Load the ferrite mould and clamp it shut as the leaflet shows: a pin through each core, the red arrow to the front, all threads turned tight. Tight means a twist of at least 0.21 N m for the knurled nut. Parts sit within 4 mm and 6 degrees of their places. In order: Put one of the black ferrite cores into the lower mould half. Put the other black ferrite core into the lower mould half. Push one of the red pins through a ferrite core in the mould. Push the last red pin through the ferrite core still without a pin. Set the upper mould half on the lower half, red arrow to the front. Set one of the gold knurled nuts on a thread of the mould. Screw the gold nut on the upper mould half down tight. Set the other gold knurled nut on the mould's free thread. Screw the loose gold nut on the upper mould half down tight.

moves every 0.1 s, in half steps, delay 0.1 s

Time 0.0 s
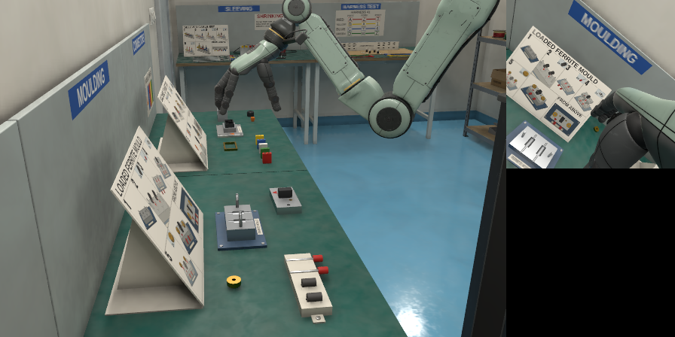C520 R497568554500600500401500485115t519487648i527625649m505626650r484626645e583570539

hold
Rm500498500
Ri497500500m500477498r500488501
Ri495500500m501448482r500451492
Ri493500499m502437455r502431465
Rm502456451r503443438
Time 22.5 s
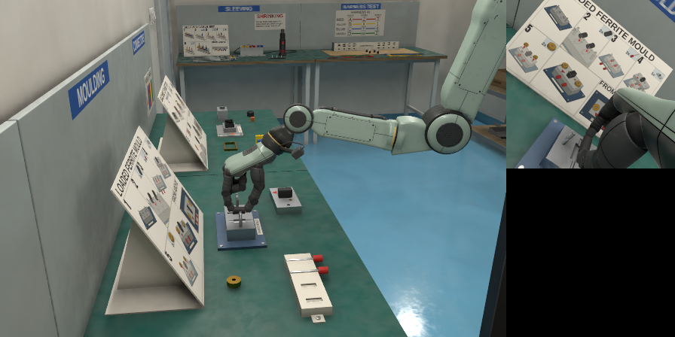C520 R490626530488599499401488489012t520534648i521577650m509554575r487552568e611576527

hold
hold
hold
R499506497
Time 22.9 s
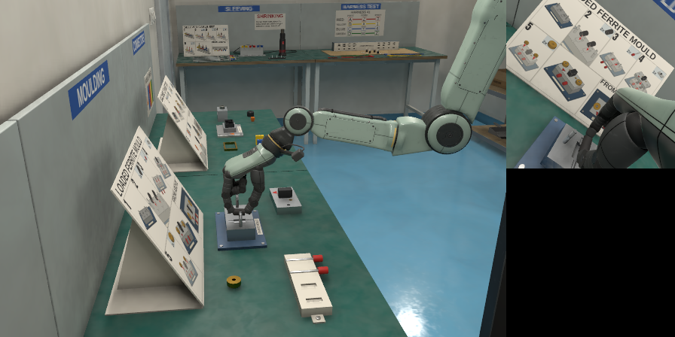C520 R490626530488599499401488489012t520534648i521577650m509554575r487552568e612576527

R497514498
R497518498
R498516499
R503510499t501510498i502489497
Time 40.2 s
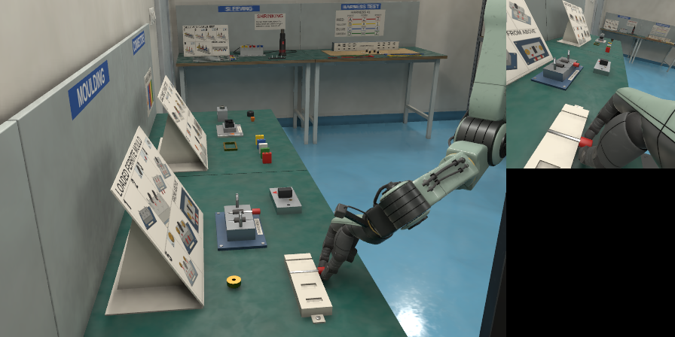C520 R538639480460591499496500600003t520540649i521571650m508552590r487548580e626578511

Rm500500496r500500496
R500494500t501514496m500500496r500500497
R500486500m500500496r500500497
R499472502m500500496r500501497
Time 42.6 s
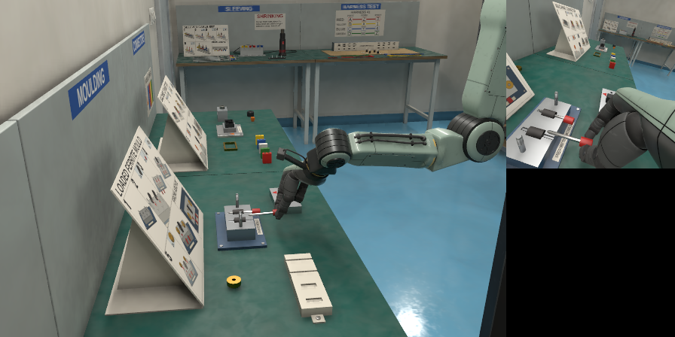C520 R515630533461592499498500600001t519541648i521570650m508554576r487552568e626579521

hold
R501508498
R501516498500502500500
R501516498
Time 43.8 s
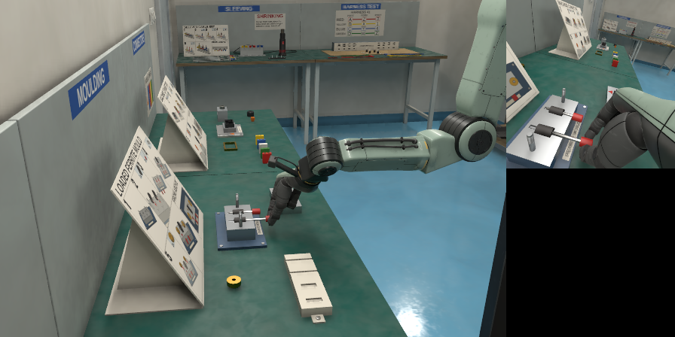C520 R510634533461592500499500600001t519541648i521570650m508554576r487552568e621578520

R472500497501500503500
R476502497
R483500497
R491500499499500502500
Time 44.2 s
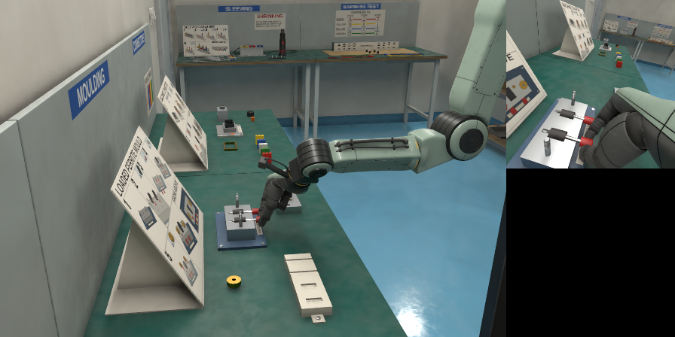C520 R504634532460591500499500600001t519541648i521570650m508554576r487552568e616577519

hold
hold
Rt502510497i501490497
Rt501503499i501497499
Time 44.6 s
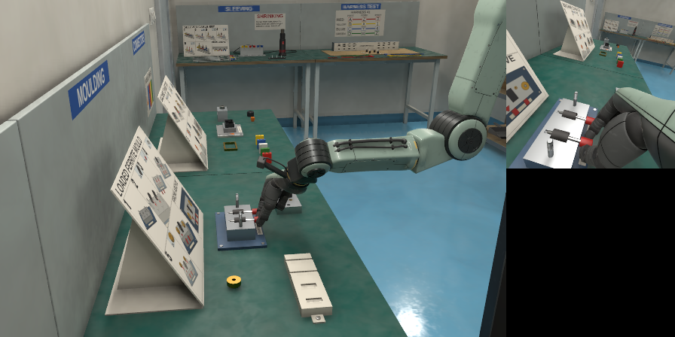C520 R504634532459591499499500600002t519541648i521570650m508554576r487552568e615577519

Rt500499500i500501500
hold
hold
Rt500499500i500501500
Rt500497500i499503500
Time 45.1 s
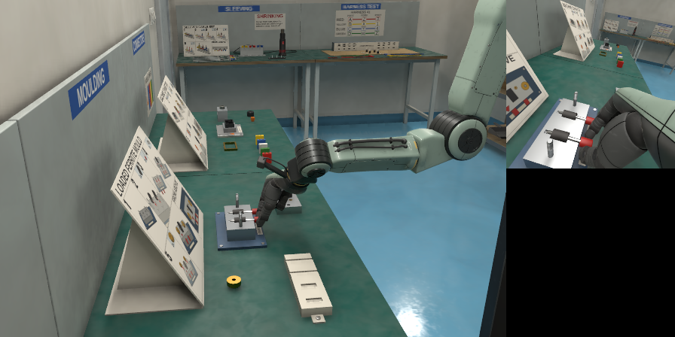C520 R504634532459591499499500600004t519540648i521572650m508554576r487552568e615577519

Rt500493500i498508500m500499503r500498503
Rt501493500i499507500m500500505r500497507
Rm500497507r500497508
Rt500498500m500499508r500499507
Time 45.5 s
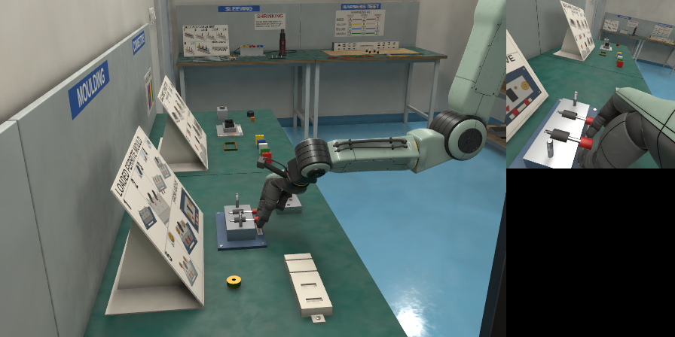C520 R504635532459591499499500600013t519533648i520579650m508553579r487550571e615577519

Rm500501505r500500505
R500498500m499502504r500500503
R500488500m499500503
R500476500m500500503
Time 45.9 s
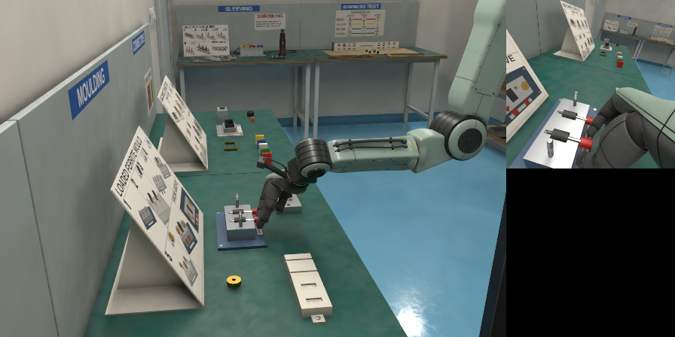C520 R504634532459591499499500600016t519531648i520580650m508553586r487549579e615577519

R500464500m500500502r500500501
R500458500
R500464500
R500476500
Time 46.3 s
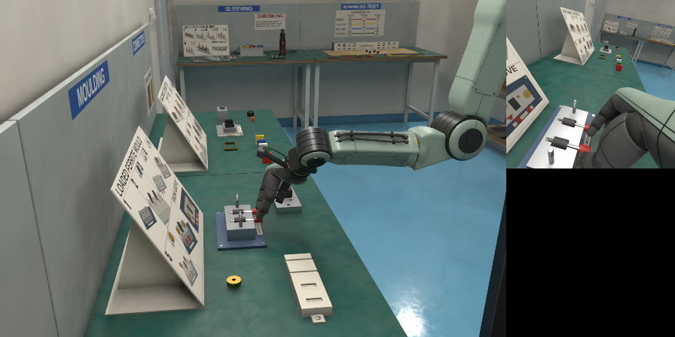C520 R504627532459591499499500600016t519531648i520580650m508552589r487549580e616577519

R500490500
hold
hold
Rt500499500i500503500m500500501
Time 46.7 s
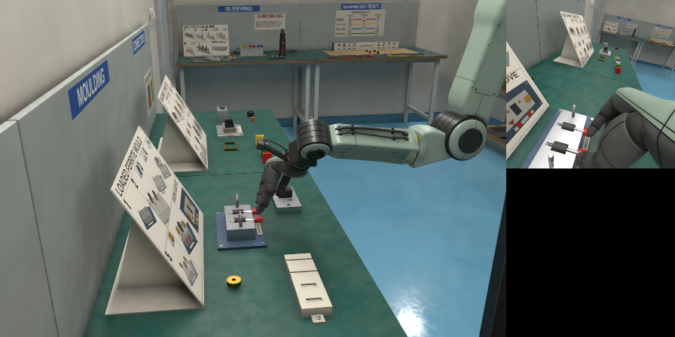C520 R504624532459591499499500600016t519531648i520580650m508552589r487549580e616577519

Rt500490502i500512502m499501514
Rt500475503i502524502m498512537
Rt500463500i506533500m498545554
Rt501471498i509530497m498571542
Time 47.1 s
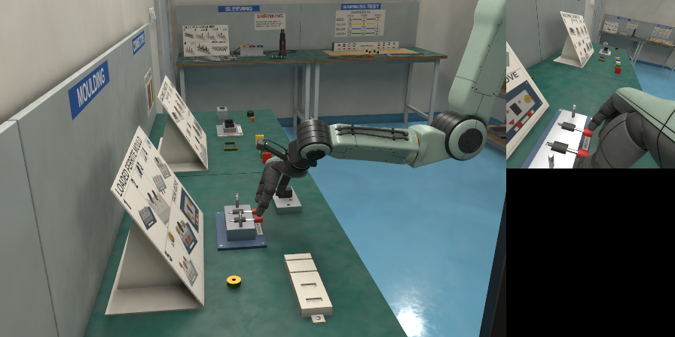C520 R504624532459591499499500600047t519513651i522600652m507558619r487549580e616577519

Rt500481496m502556519
Ri504508498m503529502
Rm502508499
Ri501501500
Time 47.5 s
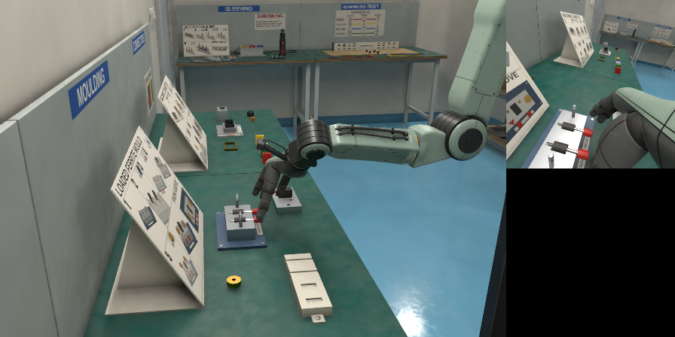C520 R504624532459591499499500600115t519488648i530625649m508624650r487549580e616577519

hold
hold
hold
R500490500t500507501i500497501m500497500
R500480500t500511501i500494501m500494500
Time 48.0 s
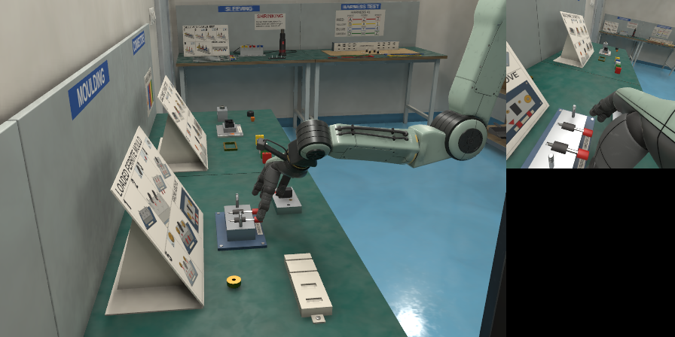C520 R504624532459591499499500600115t519487647i531625649m508625650r487549580e616577519

R503470507501500498500t500513501i500491501m500491500
R506466518500498496500t500511500i500491500m500490500
R515474542500496488500t500510500i500491499m500489500
R522486567501496482500t500510500i500490499m500489500
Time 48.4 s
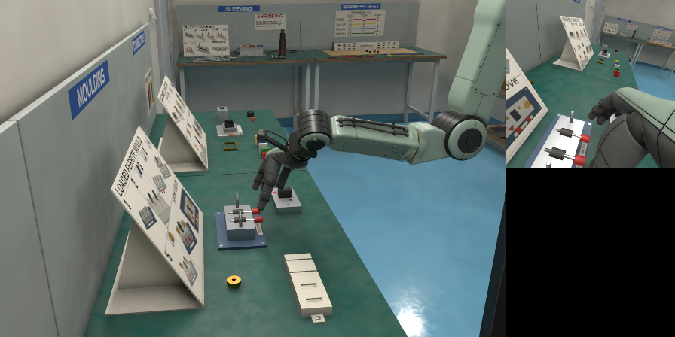C520 R504618534460592499498500600094t519502649i531615651m508616650r487549580e616577519

R528494582502494478500t500511500i500490500m500490500
R531498589503494476500t500511500i500490500m500490500
R532500590503494476500t500510500i500490500m500490500
R531500591503494476500t500509500i500490500m500489500
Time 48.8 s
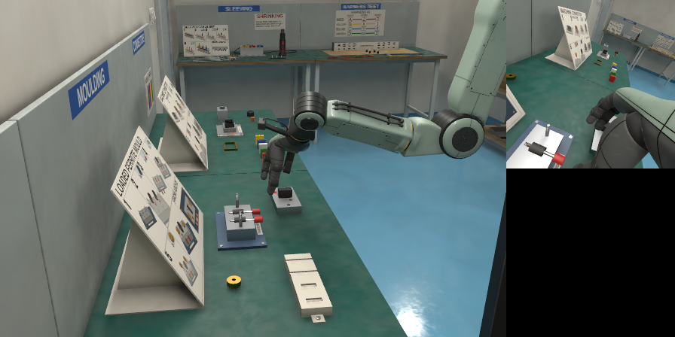C520 R511616550475597498494500600067t519515649i530602650m508602650r487549580e616577523

R531500591503494476500t500507500i500490500m500489500
R530502586505494477500t500501500i500495500m501495500
R522512567504494481500t500502500i500495500m501496500
R516524547503496488500t500501500i500499500m500499500
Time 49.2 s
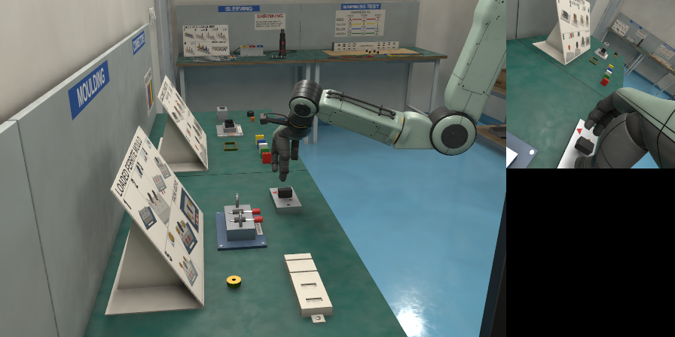C520 R519617570494600499489501599046t519524649i530590650m508589650r487549580e614577528

R510532527502498492500t501506499i500497499m500496499r500500498
R504534512t500501500i500499500m500499500r500499500
R502528504t500503500i500498500m500498500r500500499
R502518501t500498501i500500501m500501501r500500501
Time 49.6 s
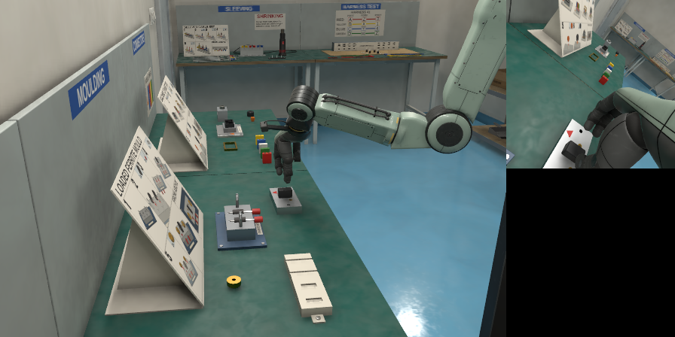C520 R522623578500600500487501599040t520527648i530587649m508586649r487548579e613577529

R500508500
Rt500498500
hold
hold
R499508497
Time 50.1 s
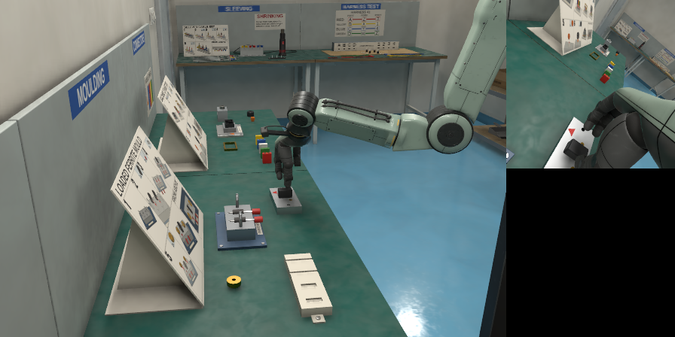C520 R522626578500600500487500599042t520525649i530587650m508587650r487548580e614577529

R499516497
R499522497
R499526497
R499530497
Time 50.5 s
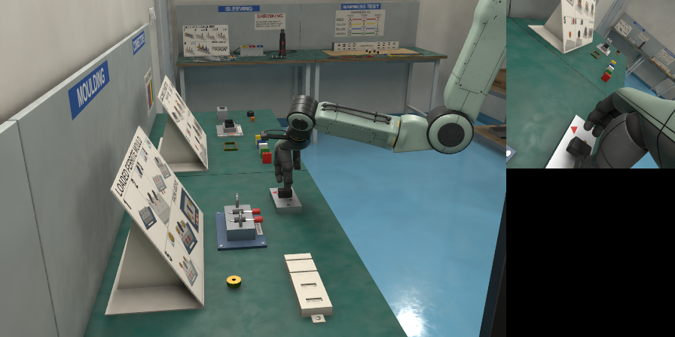C520 R522629577500600500487500599043t520525649i530587650m508587650r487548580e614577529

R501528498
R500520500
R500512500
hold
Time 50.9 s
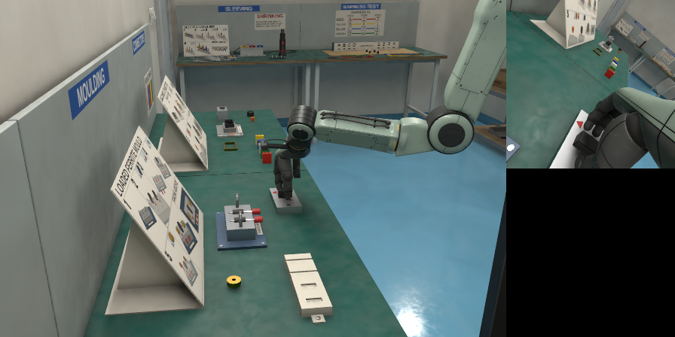C520 R522635577500600500487500599043t520525649i530587650m508587650r487548580e614577529

hold
hold
Rt500504500i500495500m500496500
Rt500505500i500493500m500494500
Rt500505500i500493500m500494500
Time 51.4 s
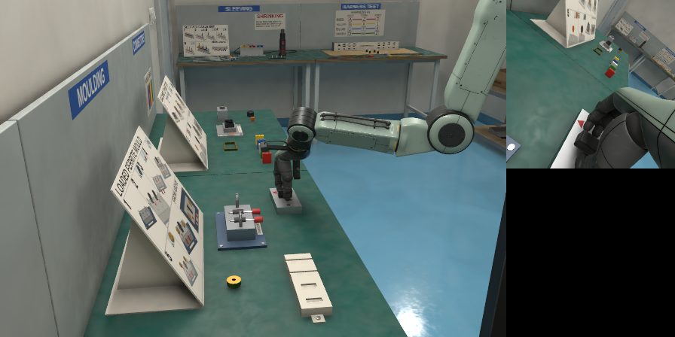C520 R522635577500600500487500599038t520527649i530584650m508585650r487548580e614577529

Rt500504500i500493500m500494500
Rt500504500i500493500m500494500
Rt500504500i500493500m500494500
Rt500504500i500498499m500494499
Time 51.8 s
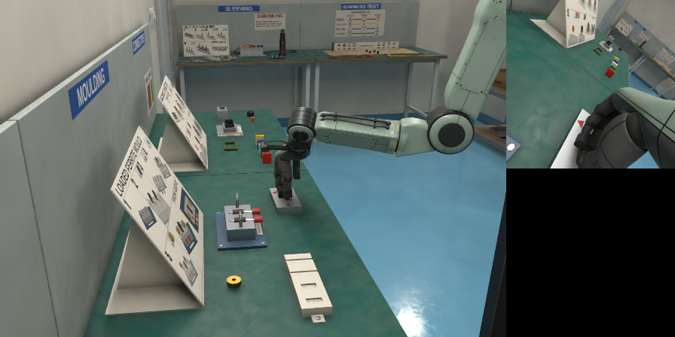C520 R522635577500600500487500599024t520533649i531576651m508577650r487548580e614577529

Rt500505500i500499499m500498499
Rt500505500
Rt500501500i500498500m500498500
Rt501510497i499493498m499493498r500500498
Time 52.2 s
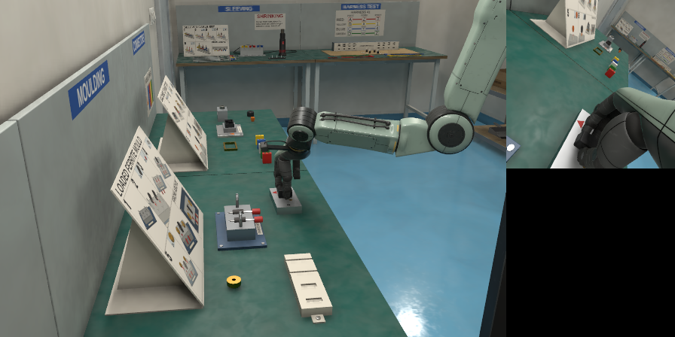C520 R522635577500600500487500599020t520537649i531575650m508575650r487548580e614577529

Rt502521493i498487496m499487495r500500496
Rt503529489i497483494m499484492
Rt503528489r500500496
R501494498t503528489m499484493r500500497
R501482498r500500497
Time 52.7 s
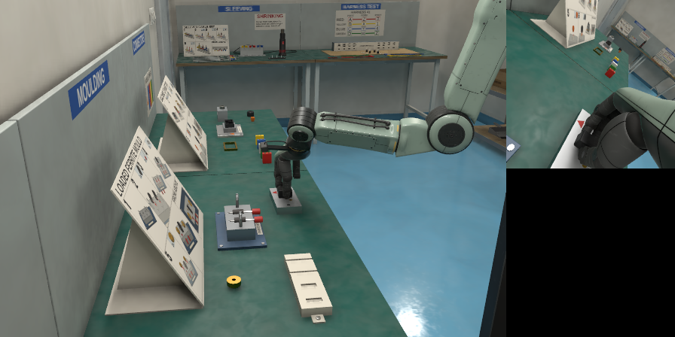C520 R522635577500600500487500599016t520539648i530574650m508574650r487548575e614577529

R498462499r500501497
R497442501
R499422502r500501497
R498408499500498500500
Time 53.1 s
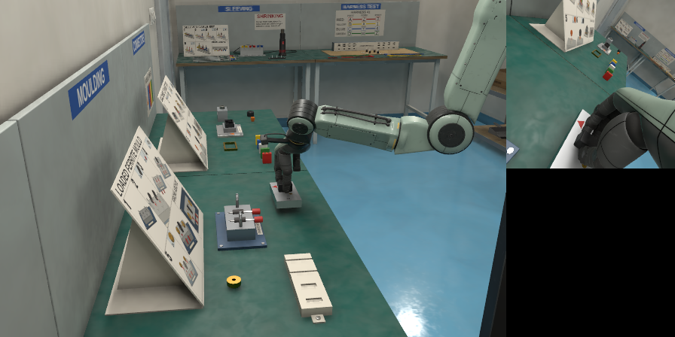C520 R522629577500600500487500599016t520539648i530574650m508573650r487549571e614577529

R495418492500484500500r500501497
R489444484500466500500
R485470479501454498500
R481486477500448500500r500501499
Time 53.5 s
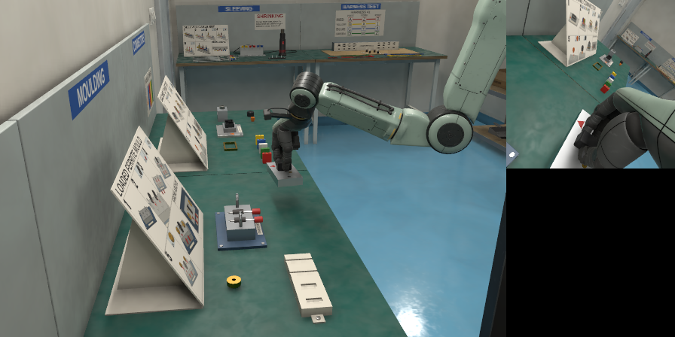C520 R520613575500600500474500597016t520539648i530574650m508573650r487550568e614577529

R481494477500446500500
R482496475500446500500
R482498475499446502500
R482496475499446502500
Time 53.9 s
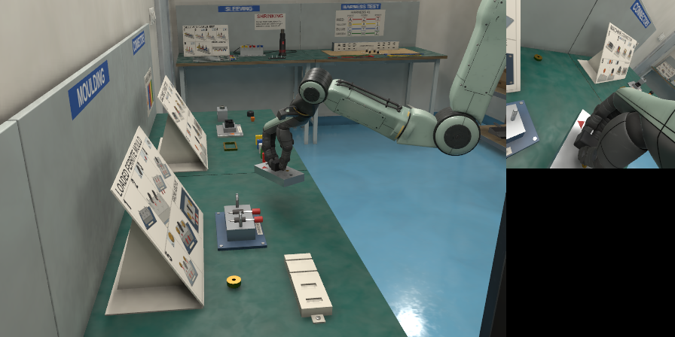C520 R516612570501600501438500578016t520539648i530574650m508573650r487551567e618578529

R482496475499446502500
R481496474499446502500
R481496477499448502500
R481496477499448502500
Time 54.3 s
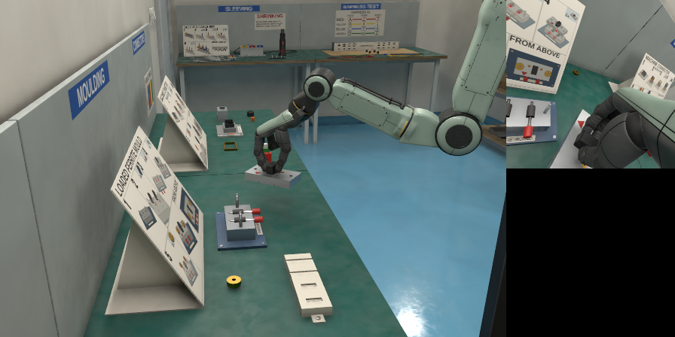C520 R512612564501600501411500546016t520539648i530574650m508573650r487551567e620578530

R481496477497446501500
R481496474497446501500
R481496474499446502500
R481496474500446500500
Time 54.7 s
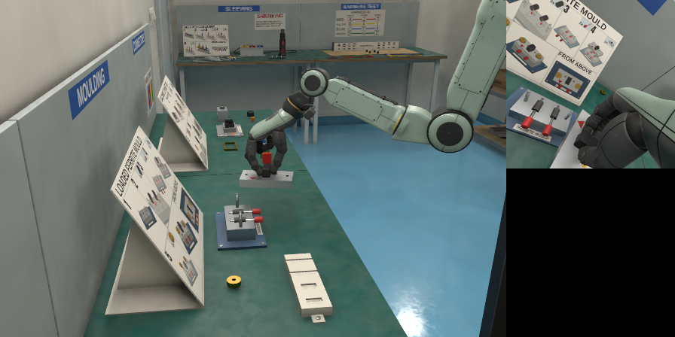C520 R508612559500600500400500507016t520539648i530574650m508573650r487551567e616577532

R482496475498446499500
R481494477497446501500
R481494477497446501500
R482496475498446499500
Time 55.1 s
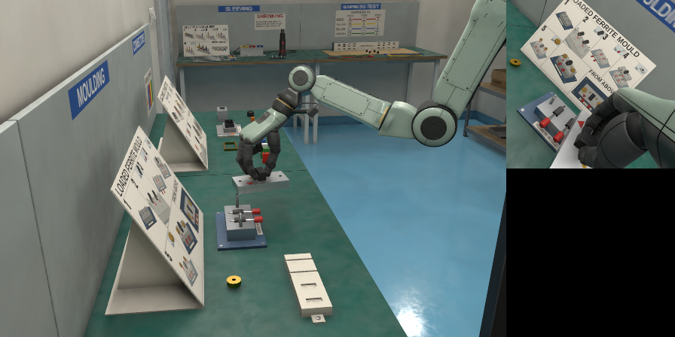C520 R503612554500600501406500465016t520539648i530574650m508573650r487551567e607574537

R482496475500446500500
R481496474500446500500t502528490
R481494474498448499500
R482494475498448499500
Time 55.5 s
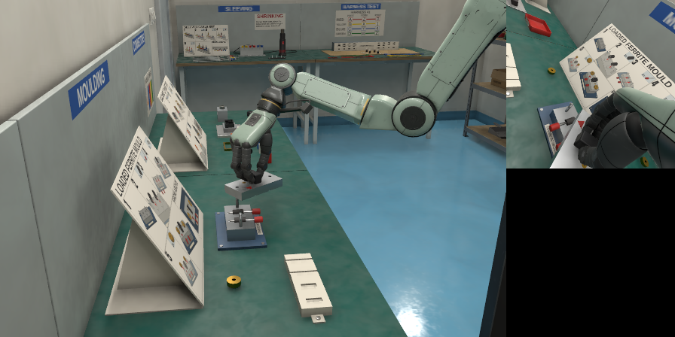C520 R499612548500600501429500430016t520539648i530574650m508573650r487551567e596569541

R482494475498446499500
R482496475500446500500
R482494475500446500500
R482494475500446500500
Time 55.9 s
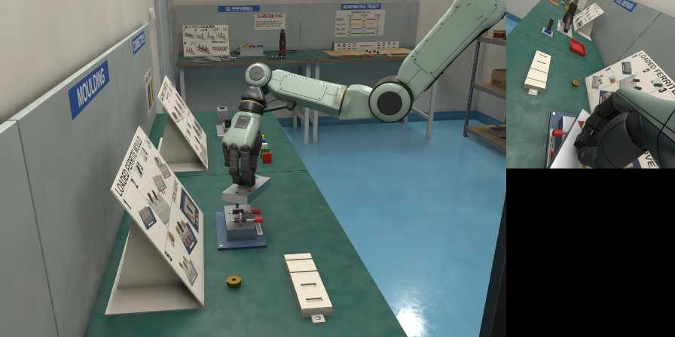C520 R495612543500600500463500407016t520538649i530573650m508573650r487551567e582560544

R481494477500448500500
R483496478500452500500
R487500483500464500500
R495504490500480500500
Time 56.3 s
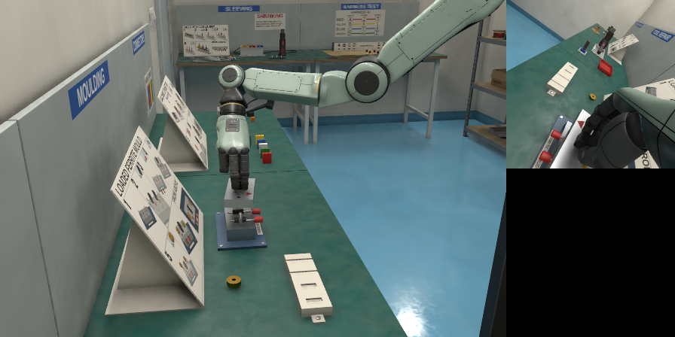C520 R490612538500600500502500400016t520538649i530573650m508573650r487551567e567548544

R499504497
hold
R502496501500500500500
hold
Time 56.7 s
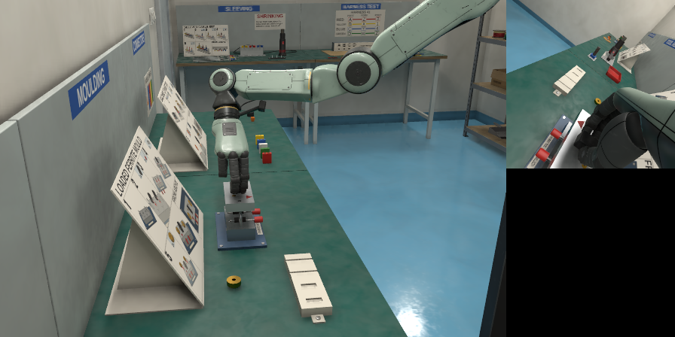C520 R490613536500600500511500401016t520538649i530573650m508573650r487551567e563544544

R500496500
R500498500
R501504498500498500500
R501508498
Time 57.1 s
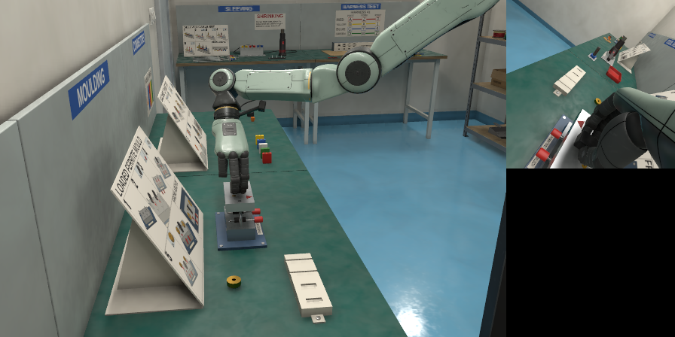C520 R490614536500600500511500401016t520538649i530573650m508573650r487551567e563544544

R499508497
R501508498
R500508500
R500504500
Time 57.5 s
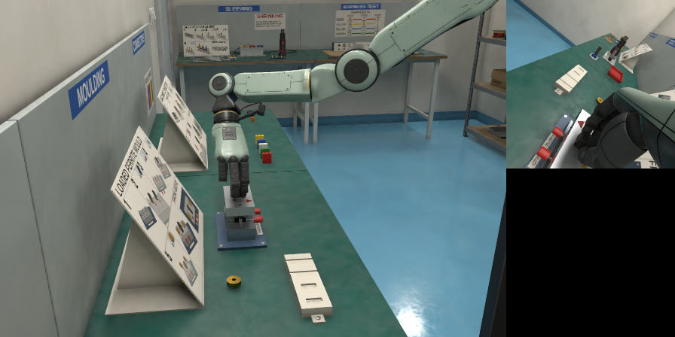C520 R490616536500600500512500401016t520538649i530573650m508573650r487551567e562543544

hold
hold
hold
R503502499
R503508502
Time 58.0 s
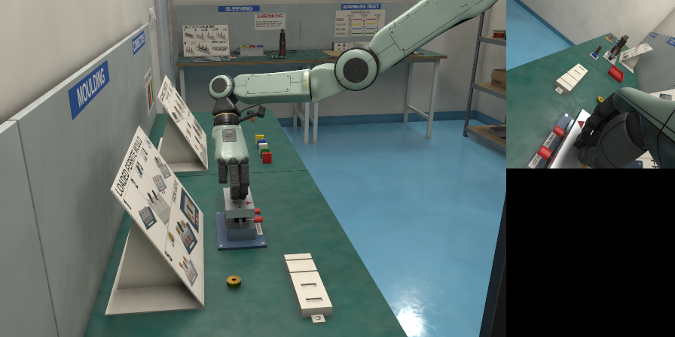C520 R489618536500600500512500401016t520538649i530573650m508573650r487551567e562542544

R502510501
R500508500
R500506500t501529489i499485495
R500504500
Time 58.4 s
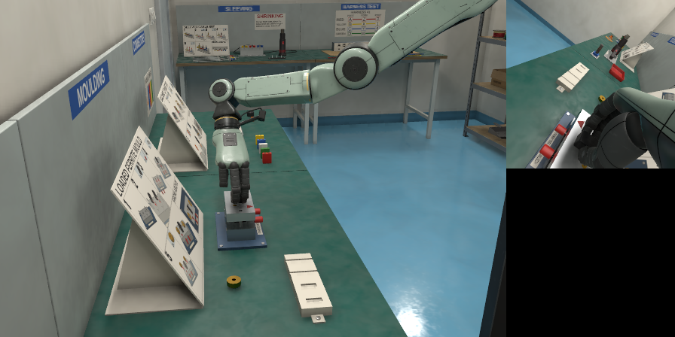C520 R490620536500600500512500401016t520538649i530573650m508573650r487551567e561541544

hold
hold
hold
R500502500499500502500
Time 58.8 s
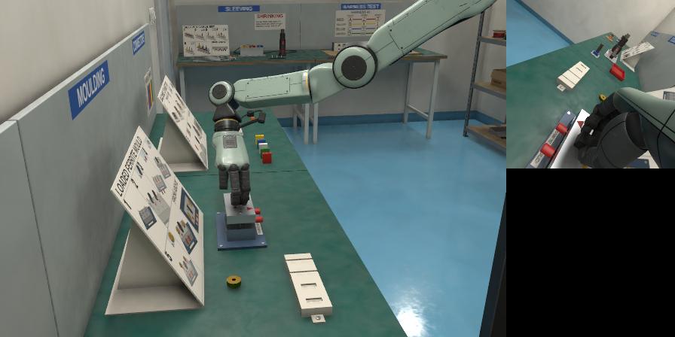C520 R490621536500600500512500401016t520538648i532573650m509573650r487551567e561541545

R500508500501500503500
R500508500501498503500
R500508500
R500508500
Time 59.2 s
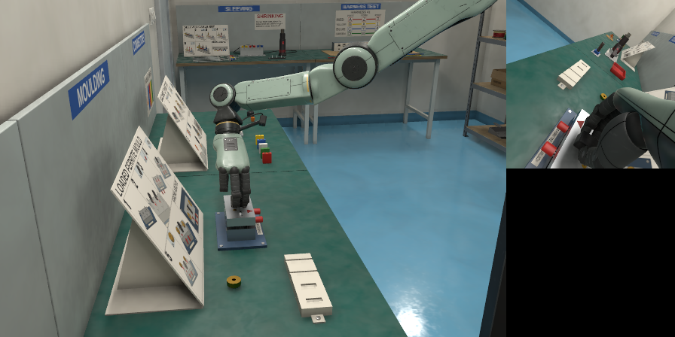C520 R490623536499600500513500401016t520538648i532573650m509573650r487551567e561541545

R500506500
R500502500
hold
hold
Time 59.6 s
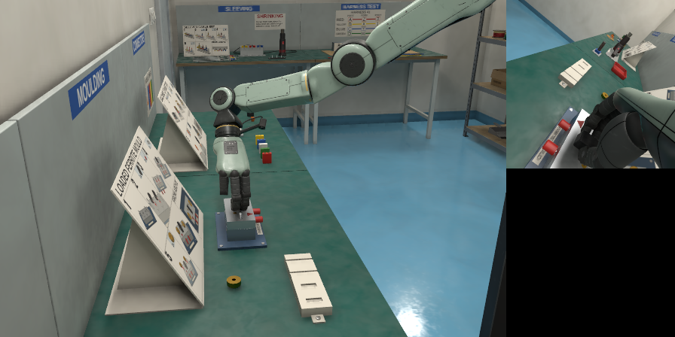C520 R490625536498600500513500401016t520538648i532573650m509573650r487551567e560539545

R500502500500500500500t501515496i498493498m499492497
Rt500501500i500499500m500499500
Rt500499500i500501500m500501500
hold
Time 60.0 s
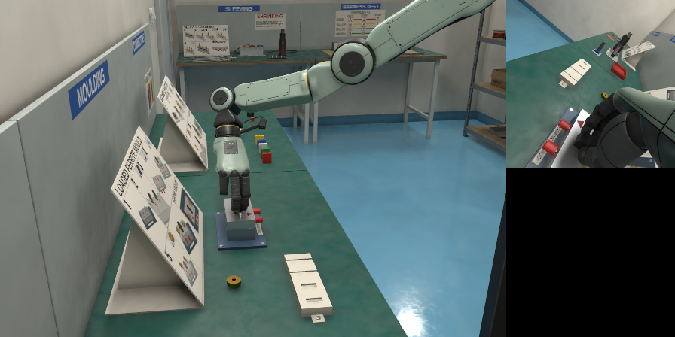C520 R490625536498600500513500401018t520537649i531574650m508574651r487551567e559539545

Rt500500499i500501500m500501500
Rt500499500i500501500m500501500
Rt500496500i500505500m500505500r500500501
Rt500492500i500509499m500509499r500498506
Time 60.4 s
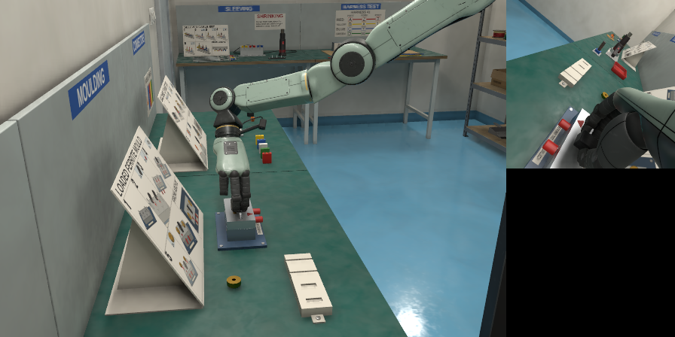C520 R490626536498600500513500401021t520535648i532576650m509576651r487551567e559539545

Rt500491500i499510500m500510500r500497508
Ri499507500m500507500r500498508
Rr500499506
Rr500500504
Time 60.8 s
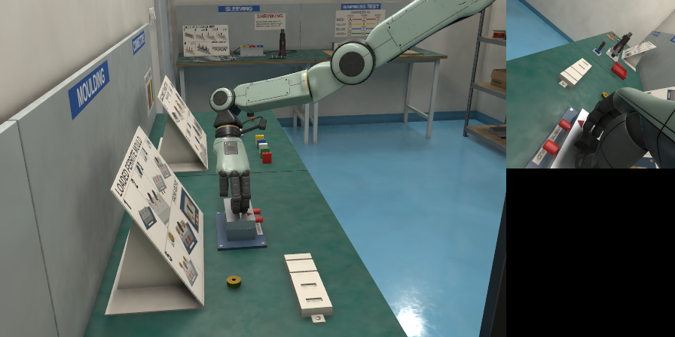C520 R490626536498600500513500401040t520527649i531586650m509586650r487549575e559539545

hold
Rr500500501
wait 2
R500490500
R498478499
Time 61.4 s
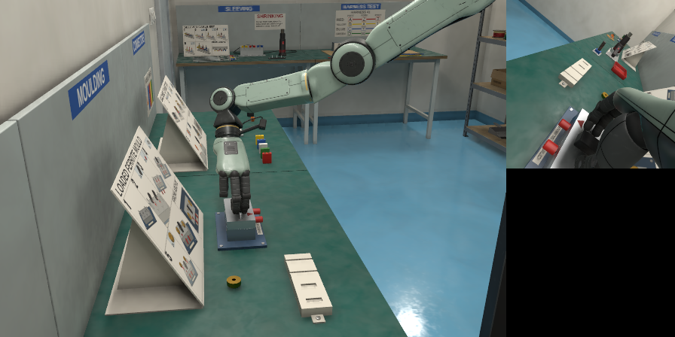C520 R490626536498600500513500401043t520525649i531587650m509587650r487548579e559539545

R500466493
R502460485500502500500
R503466460500506500500
R501478433498508499500
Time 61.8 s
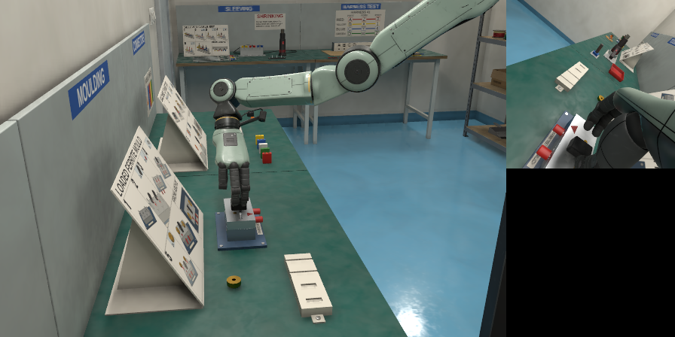C520 R489619535498600500512500401043t520525649i531587650m509587650r487548579e563544543

R502490412499510497500
R499498401501512498500
R501502398500514500500
R501500398498514499500
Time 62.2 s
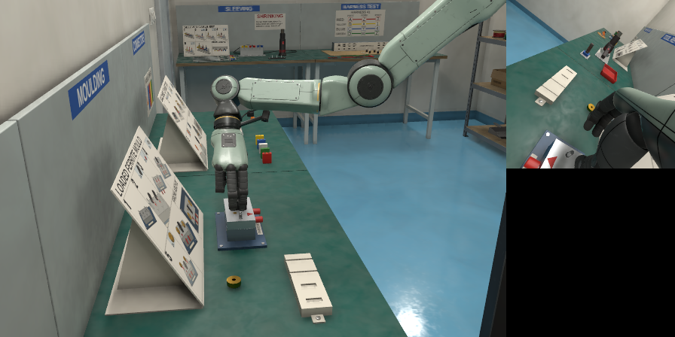C520 R489616517499600501504501400043t520525649i531587650m509587650r487548579e568551534

R501500398498512499500
R501500398499512502500
R500502400499514502500
R500506404498512499500
